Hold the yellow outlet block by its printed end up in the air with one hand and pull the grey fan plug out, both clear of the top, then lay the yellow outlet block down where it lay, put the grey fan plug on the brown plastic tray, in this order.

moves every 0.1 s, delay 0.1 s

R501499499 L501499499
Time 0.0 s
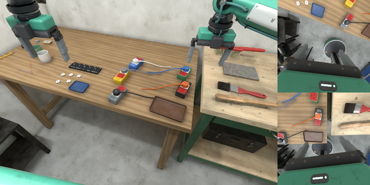C546 R564581368500600500598500480110e623539297 L424566354500600500598500480110e360504286

L500499499
L498499499501499500500
R500499498 L493499499
L488499500502498500500
L484500501502496499500e494504492
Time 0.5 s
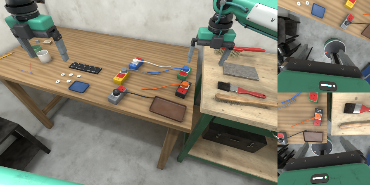C546 R564581368500600500598500480110e623539297 L422566354500600501598500481110e359505285

L480502501502495499500e493505491
L477502501503494499500e490508488
L473504501504494499500e487511485
L471506500504494498500e487514485
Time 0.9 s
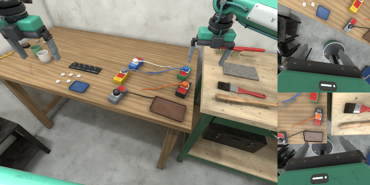C546 R564581368500600500598500480110e623539297 L414567356501600504599499488110e354508280

L470509499503493498500e486518485
L469512500503493498500e485521485
L470515500504493497500e485524485
L472518500504493497500e486527487
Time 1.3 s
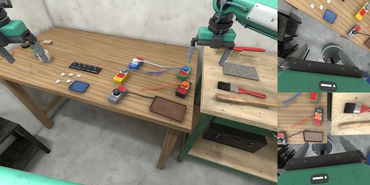C546 R564581368500600500598500480110e623539297 L400571357504599510600496498110e347517272

L475522500503494497500e487530489
L480526501502495496500e488533492
L486529502502496496500e490536496
L492531504503497496500e492538499
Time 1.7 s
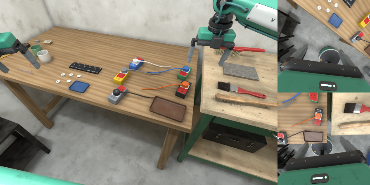C546 R564581368500600500598500480110e623539297 L389581358510598515599489507110e341532267

L498533506503498496500e494540502
L506534508502500496500e497543510
L514534510502502497500e500545515
L522532513503503497500e502545520
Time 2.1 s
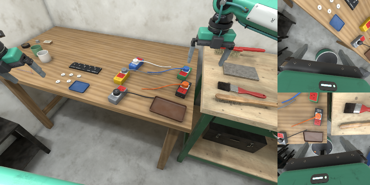C546 R564581368500600500598500480110e624539297 L389597362517597519598481509110e338552269

L529529515503504497500e506543524
L535525517503506498500e509538527
L540522518504508499500e513533532
L544518519504508500500e516527535
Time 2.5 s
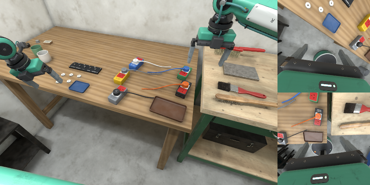C546 R564581368500600500598500480110e624539297 L399609368521595521597478502110e341565276

L546514520505508501500e518523536
L548510522506509501500e520518537
L549507524507509502500e522512539
L550503526509509502500e524509539
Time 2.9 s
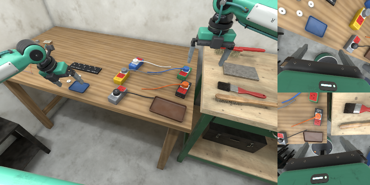C546 R564581368500600500598500480110e623539297 L419616377524594525597479488110e348575291

L550500528510509502500e526507538
L549498529510508502500e528502538
L547495530511508502500e529497537
L544493529511507502500e529497534
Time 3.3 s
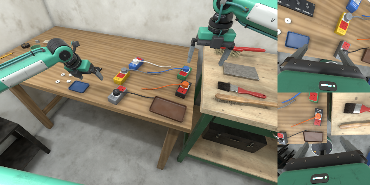C546 R564581368500600500598500480110e623539297 L441617390525591534595484473110e359577308

L541492526511506503500e528497530
L537491523510506502500e526495526
L531491519509505502500e522494521
L526492516508504502500e518492517
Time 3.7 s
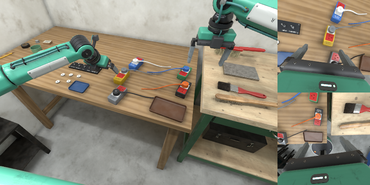C546 R564581368500600500598500480110e623539297 L460614403526585546591494460110e373574322

L521492512507504501500e516494514
L515493508505503501500e512497510
L510496505503502501500e509498507
R500499499 L505497502
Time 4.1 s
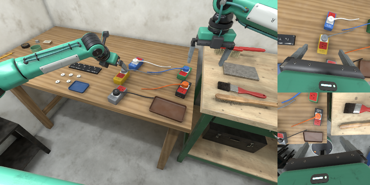C546 R564581368500600500598500480110e623539297 L468612407526581552590499456110e377572326

hold
hold
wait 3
L500498498
L500498497
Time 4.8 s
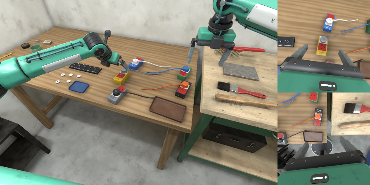C546 R564581368500600500598500480110e623539297 L469612408527581552589500455110e378571327

hold
hold
hold
R492500500500497500481 L501504500500500500491
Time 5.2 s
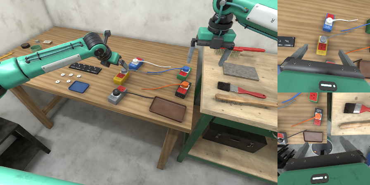C546 R564581368500600500598500480110e623539297 L469611408527581552589500455110e378571327

R481500501500493500463 L501511500500500500482
R467501504500489500500 L500521500
R456502506500485500490 L500528501501500500492
R451503506500483500500 L500533502
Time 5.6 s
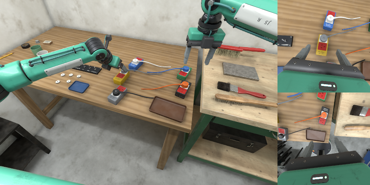C546 R553582370500600500600500493065e618539301 L470618408527581552589500455084e378574327

R453502505501484500500 L500534502
R464501504501488500500 L501532501
R478500502501492500500 L502529501e507511502
R491499500 L503524501
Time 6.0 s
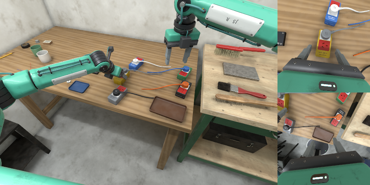C546 R535583372500600500599500515064e604539310 L470635410527581552589500455084e381581326

R498499499500499501500 L503518501
L501512501
R501499499500500500500 L501507500
hold
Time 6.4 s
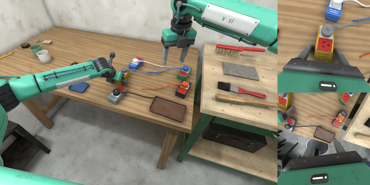C546 R533583373500600500599500516064e603539311 L470640410527581553589500455084e382584326

R501499498 L501500499500499500500
L501499499500499500460
L501499499500500500460
L500499499500500500460
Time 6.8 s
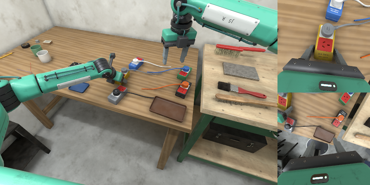C546 R534583373500600500599500516064e603539311 L471641411526581553590500455055e382584326

L500499499500500500460
L500499499500500500490
L501499499500500500490
L501499499500500500490
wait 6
R501498498
hold
hold
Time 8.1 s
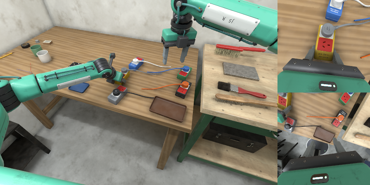C546 R534583372500600500599500516064e603539311 L471641411526581553590500455054e382584326

R501499498
hold
L501497499
R497500499500499500500 L501488499
R494500500500497500500 L501476499
R490500500500496500500 L501465498
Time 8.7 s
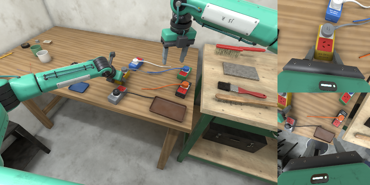C546 R532583372500600500598500518064e602539311 L471637410526581552590500455054e382582326

R488500500500496500500 L503460496501502500500e498482504
R488500500501496500500 L509462489501505500500
R488500500501495500500 L516467481500509500500
R487500500500495500500 L523474473500514500500
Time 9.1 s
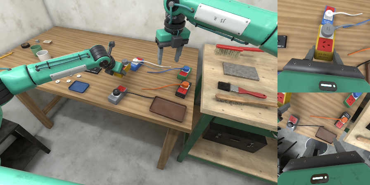C546 R527583373500600500597500525064e598539313 L474621406530581551586500449054e380575327

R487500501500496500500 L528479467500517500500
R487500501500495500500 L531482463500519500500
R488500501500495500500 L532481462500519500500
R488501500500496500500 L532480462500519500500
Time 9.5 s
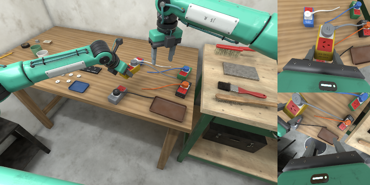C546 R522583374500600500595500531064e593540315 L485614393541581542571500430054e380574327

R488501500501496500500 L531481462500519500500e507493506
R488500500501495500500 L530482464500518500500e508493507
R489500500500495501500e488499503 L527483467500517499500e509495506
R492500500 L521487474500513499500
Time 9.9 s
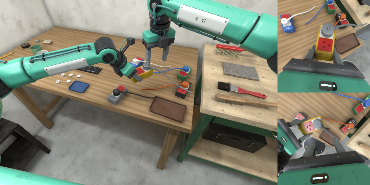C546 R515584375500600500592500538064e588539317 L499606376552581528547501412054e383570330

R495499500500498500500 L514491482500508500500
L507495491500504500500
R500499499 L502498497
hold
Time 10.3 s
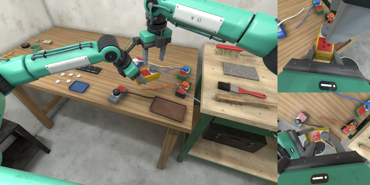C546 R514584375500600500592500540064e586539317 L502604371554581524540500408054e385570331

hold
hold
R502502499
R503507500501501500500
R503513500
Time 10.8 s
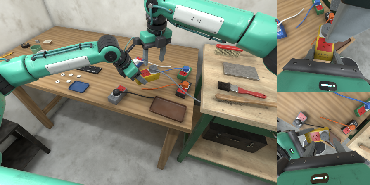C546 R514586376500600500592500539064e586540317 L502604371554581524540500408054e385570331

R503518500
R503519500
R502516500
R501511499
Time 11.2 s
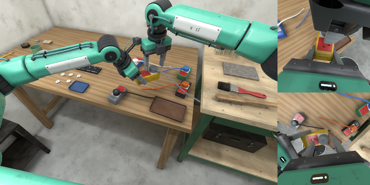C546 R515594376500600500592500539064e587544317 L502604371554581524540500408054e385570331

R501507498
hold
hold
R500499499501500501460
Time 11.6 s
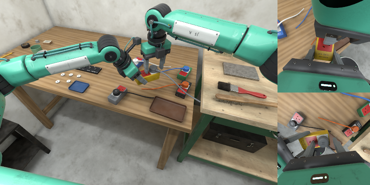C546 R515596376500600500592500539064e588545318 L502604371554581524540500408054e385570331

R500499499501500501460
R501499498500500500460
R502499498500500500490
R501499499500500500490
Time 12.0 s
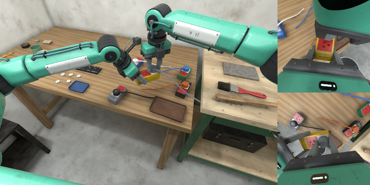C546 R515596376500600501592500539036e588545317 L502604371554581524540500408054e385570331

R501499499500500500490
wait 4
R502494499499500502500
R502491499499500503500
R501492498502500496500
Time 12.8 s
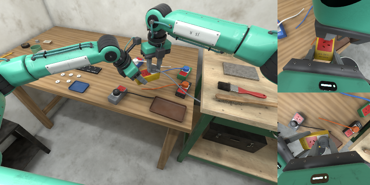C546 R515596376499600500592501539036e588545317 L502604371554581524540500408054e385570331

R500493498504500490500
R500494498501500498500
R501495499497500507500
R503496499499500501500
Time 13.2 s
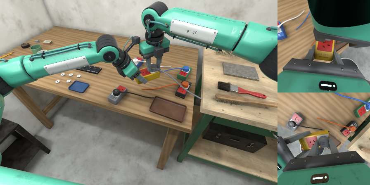C546 R515594376503600503592496539036e587543318 L503603371556579525540500408055e384570331

R502495499503500492500
R499494498501500498500
R500495498497500507500
R502495499500500501500
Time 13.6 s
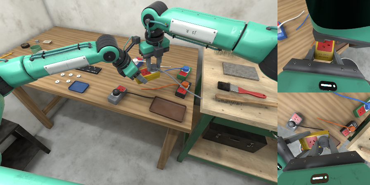C546 R515594376502600502592497539036e588544318 L503603371556579524540500408055e384570331

R502495499504500492500
R500495498501500498500
R500495498496500507500
R502495499499500501500
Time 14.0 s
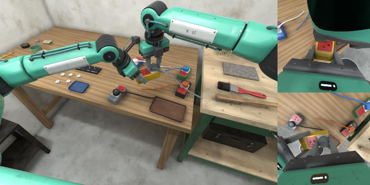C546 R515594376503600502592497539036e588544318 L503603371556579525540500408055e384570331

R502495499504500492500
R500495498501500498500
R501495498497500507500
R502495499499500501500
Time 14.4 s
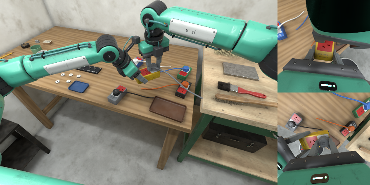C546 R515593376503600502592496539036e588544318 L503603371556579525540500408055e384570331

R502495499503500492500
R500494498501500498500
R500495498497500507500
R502495499500500501500
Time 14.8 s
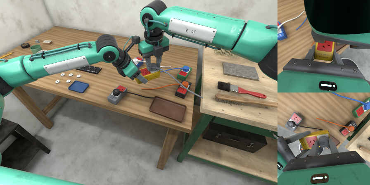C546 R515593376504600502592496539036e587543318 L503602371556579525540500408054e384570331

R502495499504500492500
R500494498501500498500
R501494498497500507500
R502495499499500501500
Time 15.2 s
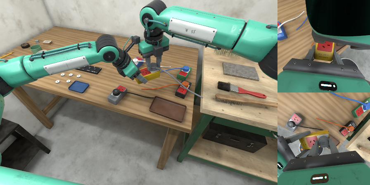C546 R515593376506600504592493538036e586542318 L503602371556579525540500408055e384570331

R502495499503500492500
R500494498501500498500
R501494498497500507500
R502495499500500501500
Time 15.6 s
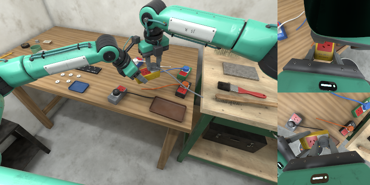C546 R515592376506600504592493538036e586542318 L503602371556579525540500408055e384570331

R502495499504500492500
R500494498501500498500
R501494498497500507500
R502495499500500500500
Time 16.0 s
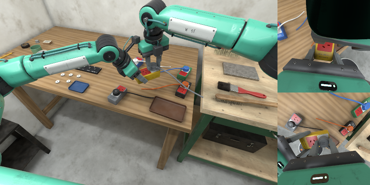C546 R515592376507600504592492538036e586542318 L503602371556579525540501408055e384570331

R502494499504500491500
R500493498501500498500
R501494498497500507500
R503496499499500500500
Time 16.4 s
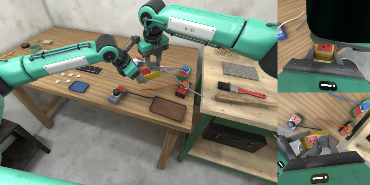C546 R515591376506600504592493538036e587542318 L503603371556579525540500408055e384570331

R502496499503500491500
R501496499501500497500
R501498498497500507500
R502500498500500502500
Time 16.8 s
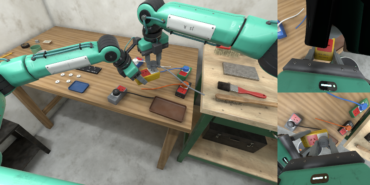C546 R515590376507600504592492538036e586541318 L502604371554581524540500408054e385570331

R501500498504500492500
R499497498501500497500
R499497498497500507500
R502498499499500501500
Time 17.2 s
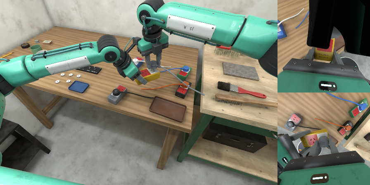C546 R515590376510599505592488538036e584540318 L502604371554581524540500408054e385570331

R502499499504500490500
R499498498505500490500
hold
hold
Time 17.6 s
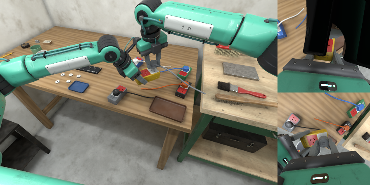C546 R514589376516598508591482538036e582538318 L502604371554581524540500408054e385570331

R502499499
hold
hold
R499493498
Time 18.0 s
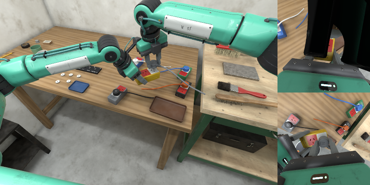C546 R515589376516598508591482538036e582538318 L502604371554581524540500408054e385570331

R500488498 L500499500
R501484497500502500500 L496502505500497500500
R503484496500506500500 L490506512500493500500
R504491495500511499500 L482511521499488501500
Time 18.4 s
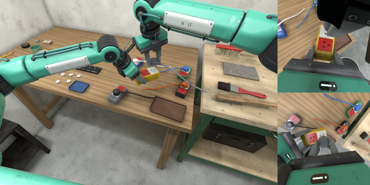C546 R514585376516598507591482537036e582536318 L501604372554581525541500409054e384570331

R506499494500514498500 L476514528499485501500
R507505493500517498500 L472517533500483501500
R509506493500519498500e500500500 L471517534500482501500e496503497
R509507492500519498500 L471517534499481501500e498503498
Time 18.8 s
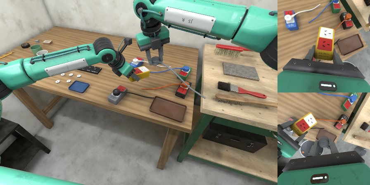C546 R516584374520598504596480518036e582535318 L492611385546582534560500420054e382572329

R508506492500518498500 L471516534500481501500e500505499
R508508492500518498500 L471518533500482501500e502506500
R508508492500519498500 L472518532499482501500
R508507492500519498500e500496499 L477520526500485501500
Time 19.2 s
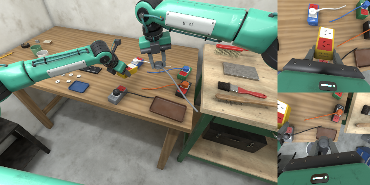C546 R520588371523597498597477490036e583535317 L479619400534583544580499439054e380574328

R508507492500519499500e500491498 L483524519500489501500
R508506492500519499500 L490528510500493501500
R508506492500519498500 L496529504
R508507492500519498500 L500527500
